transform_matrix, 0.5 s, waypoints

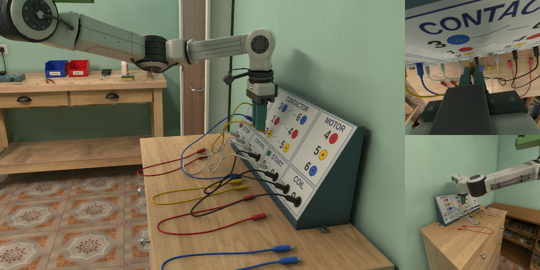R 900 30 151, 4 0 -100, -1 -100 0, 12. Base. Camera 544 -862 451, 20 92 -33, 98 -21 1
matrix: 0.999 -0.008 0.037 0.900 -0.009 -1.000 0.003 0.030 0.037 -0.003 -0.999 0.151; gripper: 0.012
base: 0.000 0.000 0.000

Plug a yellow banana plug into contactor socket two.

matrix: 0.999 -0.008 0.037 0.905 -0.008 -1.000 0.003 0.031 0.037 -0.003 -0.999 0.146; gripper: 0.000
